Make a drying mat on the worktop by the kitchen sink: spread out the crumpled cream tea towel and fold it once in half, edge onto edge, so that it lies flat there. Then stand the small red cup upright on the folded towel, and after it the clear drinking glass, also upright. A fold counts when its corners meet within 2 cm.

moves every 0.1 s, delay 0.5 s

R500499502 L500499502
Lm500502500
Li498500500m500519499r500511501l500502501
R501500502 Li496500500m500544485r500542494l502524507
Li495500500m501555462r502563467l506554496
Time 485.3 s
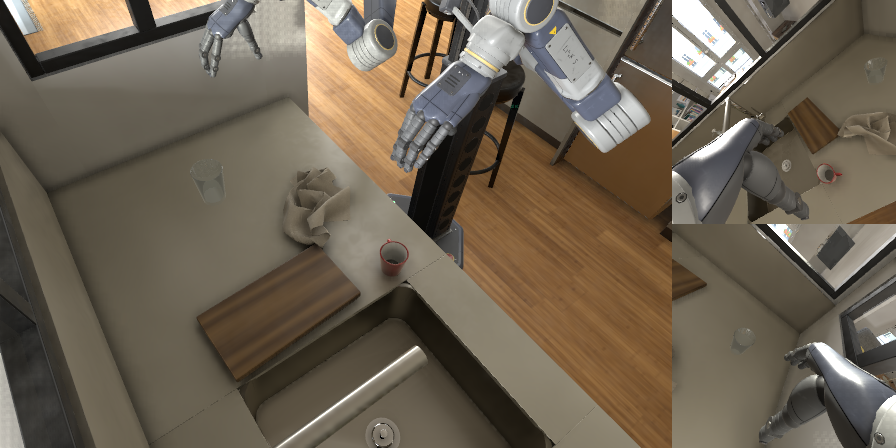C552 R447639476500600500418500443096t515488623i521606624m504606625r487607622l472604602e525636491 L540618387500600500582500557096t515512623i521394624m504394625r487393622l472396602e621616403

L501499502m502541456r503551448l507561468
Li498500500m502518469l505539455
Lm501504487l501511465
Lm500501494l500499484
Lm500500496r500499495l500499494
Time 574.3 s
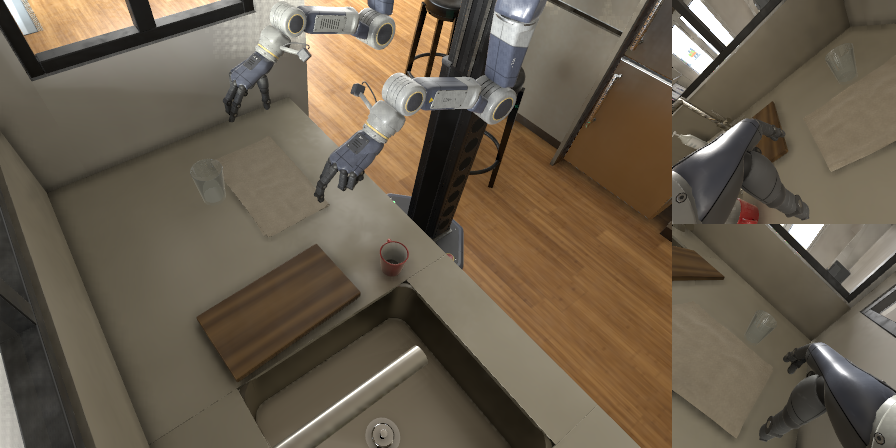C552 R449674478484598486428479434096t515488623i523605625m506600627r490540566l479540560e532658549 L507677417488599491578515560096t515512623i524397625m506393625r490460566l478461559e597659472

L511499486501498498500t500495501i500503500m500505500
L519499477502497497500t500496501i500496499m500501500
L525499469503497497500t500500501i501497498m500502500
L528499464503496497500i501496498m500502500
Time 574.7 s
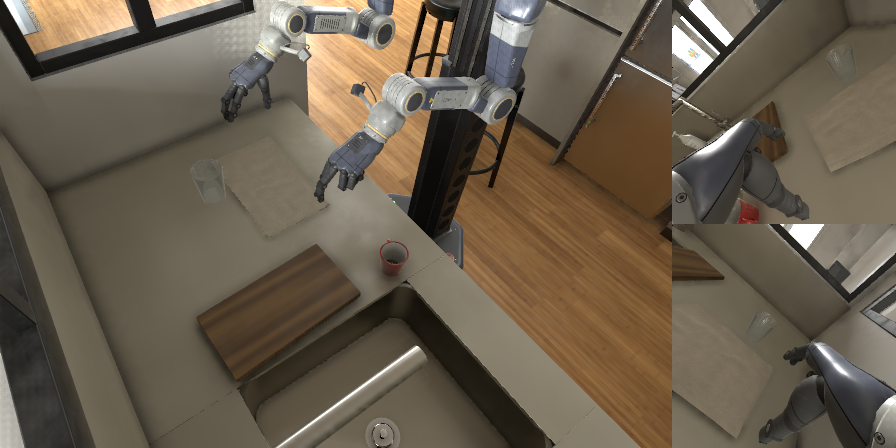C552 R449674478484598486428479434096t515488623i523606624m506606625r490540566l479540560e532658549 L507677417488599491578515561095t515509623i523400626m506396625r490460566l478461559e597659472

L530500462503496496500i500499499
L531502461503496496500
L530504463502496497500
L528505467502496497500
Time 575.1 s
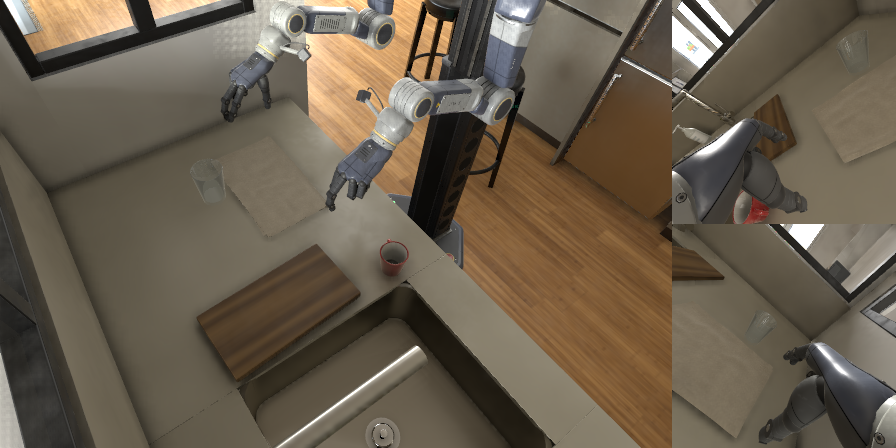C552 R449674478484598486428479434096t515488623i523606624m506606625r490540566l479540560e532658549 L514677407492599494576510564090t515505625i523401626m506399625r490460566l478461559e596659470

L524505472502497498500
L517504480501498499500
L510503489500498499500
L504500496
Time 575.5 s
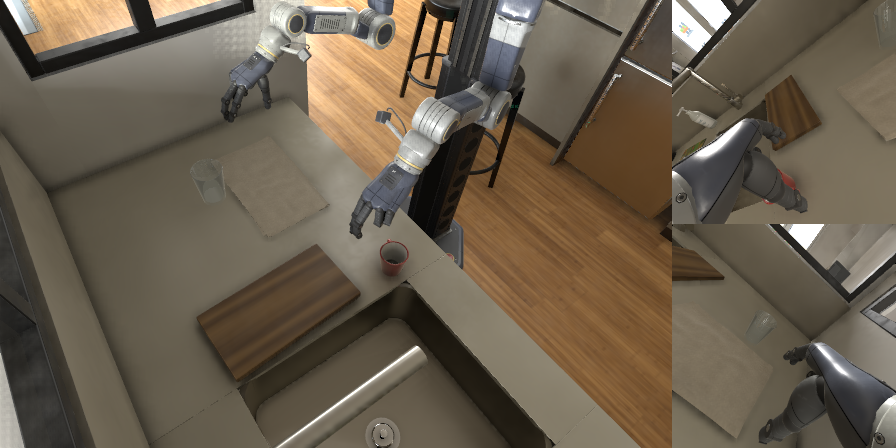C552 R449674478484598486428479434096t515488623i523606624m506606625r490540566l479540560e532658549 L527678390498600498573503569091t515506625i523400625m506401625r490460566l478461559e593658464

hold
hold
hold
hold
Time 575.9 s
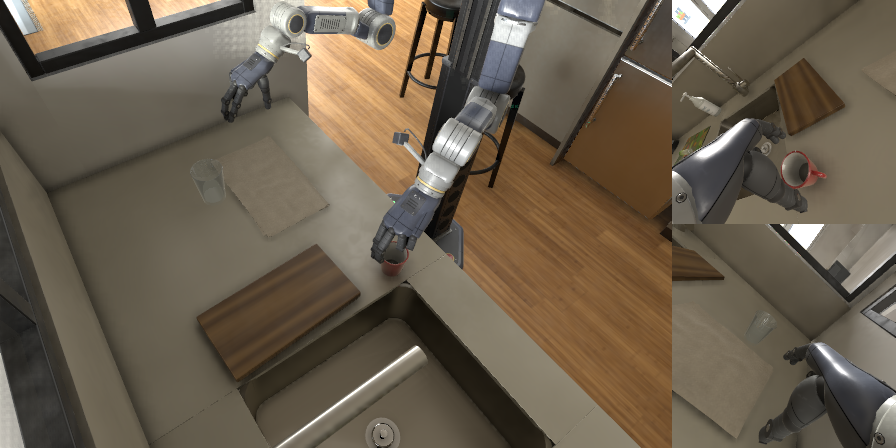C552 R449674478484598486428479434096t515488623i523606624m506606625r490540566l479540560e532658549 L535680381500600500570500572091t515506625i523400625m506401625r490460566l478461559e591657460

hold
hold
hold
hold
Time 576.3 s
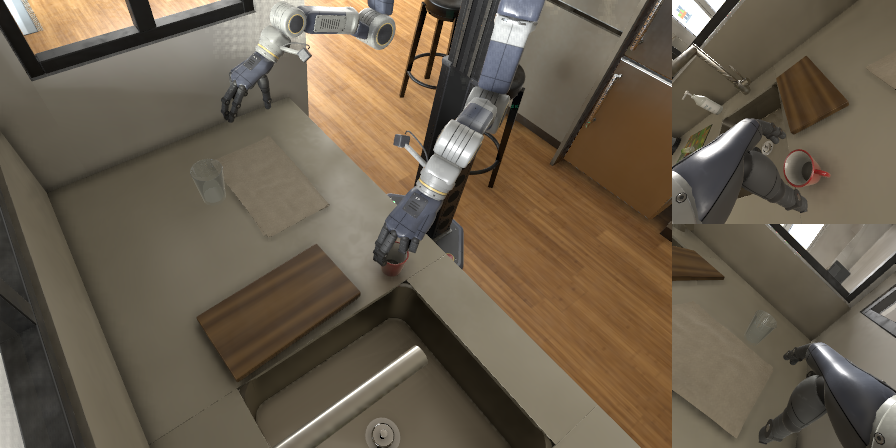C552 R449674478484598486428479434096t515488623i523606624m506606625r490540566l479540560e532658549 L535680381500600500570500572091t515506625i523400625m506401625r490460566l478461559e591657460

L500504502
L500510501
L500516501
L500521500t500498500i500504500m500504500
L500522501t500497500i500505500m500505500
L501519501i500504500m500505500
L501513501t500497499i500503500
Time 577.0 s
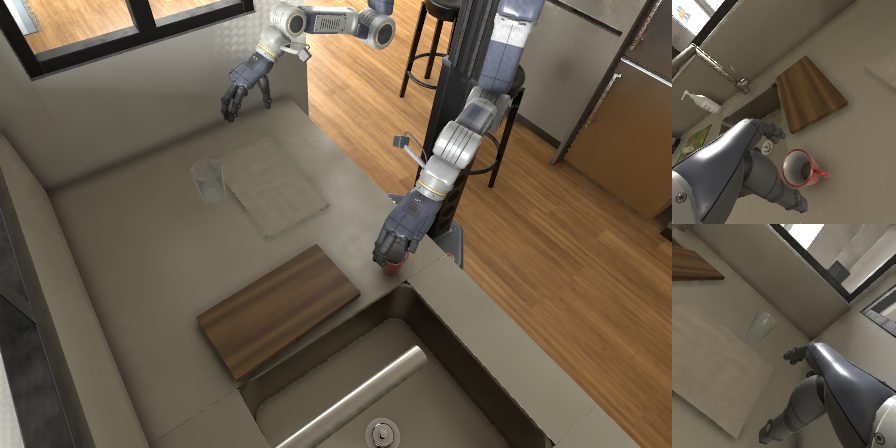C552 R449674478484598486428479434096t515488623i523606624m506606625r490540566l479540560e532658549 L535682381500600500570500572091t515506625i523400625m506401625r490460566l478461559e592657460

L501508501t500497499
Lt500501500i501500500m500501500
Lt500495501i500503500m500503500r500500499l500500499
Lt500499500i501500500m500501500r499500500l501500500
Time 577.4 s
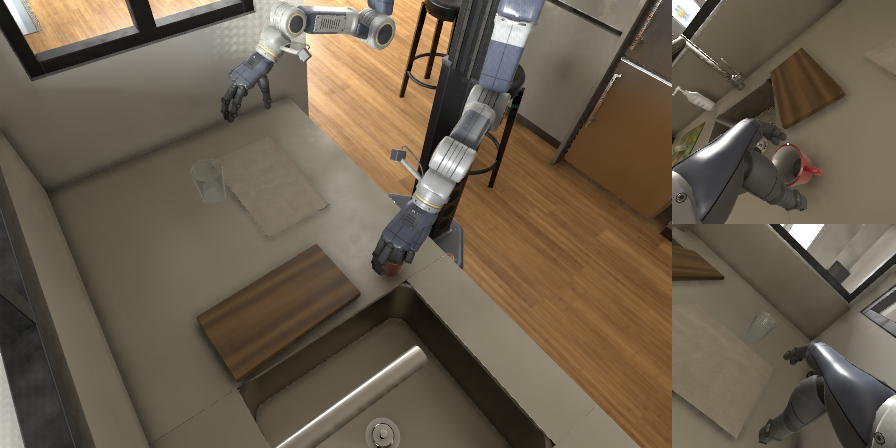C552 R449674478484598486428479434096t515488623i523606624m506606625r490540566l479540560e532658549 L535691381500600500570500572083t515503625i523405626m506405625r490460566l478461559e593658463

Li500500499
Li500499500m500499500l500500501
Lt500498500i500503500m500504500
Lt500489500i500512500m500512500r501500500
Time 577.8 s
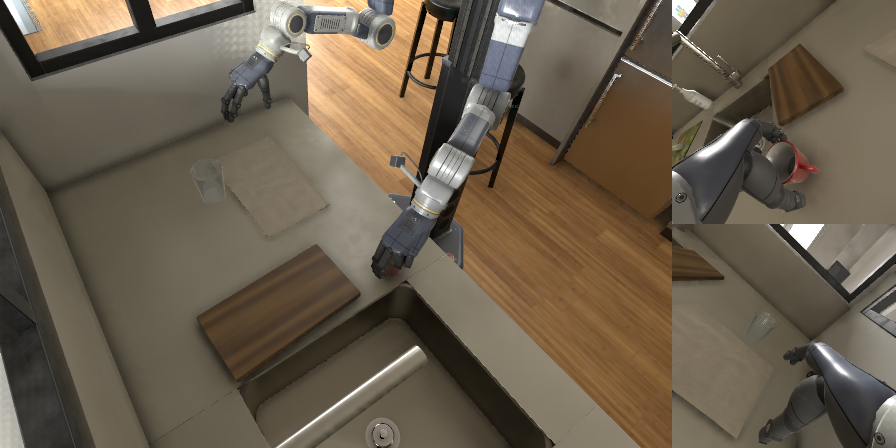C552 R449674478484598486428479434096t515488623i523606624m506606625r490540566l479540560e532658549 L535694381500600500570500572079t515501625i524407626m506407625r490460566l478461559e593658463

Lt500488500i500512500m500512500
L500500501t500489500i500512500m500512500
Lt500490500i500505500m500505500
Lt500497500i500505500m500504500
Lt500499500i500501500m500502500
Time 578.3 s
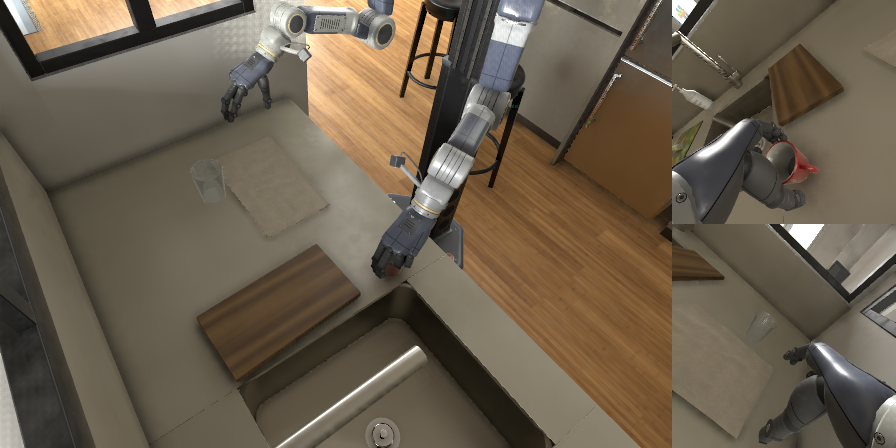C552 R449674478484598486428479434096t515488623i523606624m506606625r490540566l479540560e532658549 L535694381500600500570500572064t515494625i524415625m506415625r490460566l478461560e593658463

Lt500493499i499505500m500505499r500500498l501500498
L501499501t501485498i499507499m500507498r500500497
Lt501484498i499507499m500508498l501500497
Lt501482498i499510499m500510498r500500497
